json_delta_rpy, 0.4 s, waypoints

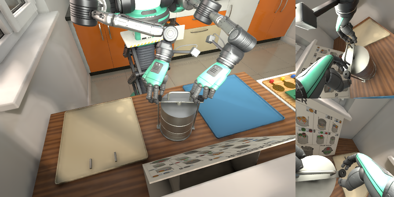R 590 -156 205, 1 0 -100, 58 -81 0, 34, tips 15 21 125, 25 70 125, 7 70 125, -10 42 58, -22 40 53. L 655 -6 205, 1 0 -100, -19 98 0, 33, tips 16 -23 124, 24 -71 125, 6 -71 126, -10 -42 58, -22 -41 53. Base. Camera 987 -325 624, -68 22 -70, 35 94 -5

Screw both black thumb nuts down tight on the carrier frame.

{"right": {"position": {"x": 0.0, "y": 0.4, "z": 0.0}, "rotation": {"roll": 0.0, "pitch": 0.0, "yaw": 5.0}, "grip": 0.36, "thumb": {"thumb_x": 0.3, "thumb_y": 0.4, "thumb_z": 0.0}, "index": {"index_x": -1.0, "index_y": 1.0, "index_z": 0.0}, "middle": {"middle_x": 0.0, "middle_y": 1.3, "middle_z": 0.0}, "ring": {"ring_x": 0.0, "ring_y": -0.1, "ring_z": 5.3}, "little": {"little_x": 0.3, "little_y": -0.7, "little_z": 4.1}}, "left": {"position": {"x": 0.3, "y": 0.3, "z": 0.5}, "grip": 0.36, "thumb": {"thumb_x": -0.9, "thumb_y": 0.8, "thumb_z": 0.0}, "index": {"index_x": -0.2, "index_y": -1.1, "index_z": -0.2}, "middle": {"middle_x": 0.0, "middle_y": -0.5, "middle_z": 0.1}, "ring": {"ring_x": -0.1, "ring_y": 0.7, "ring_z": 4.8}, "little": {"little_x": 0.1, "little_y": 0.5, "little_z": 4.2}}, "base": {"forward": -0.1, "left": 0.0, "turn_left": 0.0}}
